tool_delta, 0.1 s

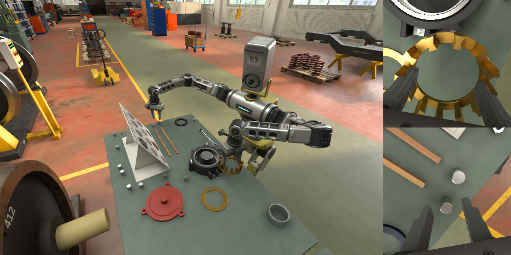R -258 701 1123, 0 100 0, -96 0 26, 40. L 199 648 624, 0 100 0, 90 0 43, 77. Base. Camera 774, 0 58 82, 100 0 0

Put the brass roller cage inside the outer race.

R500500500500500500500 L558477499500500498504 B500500500
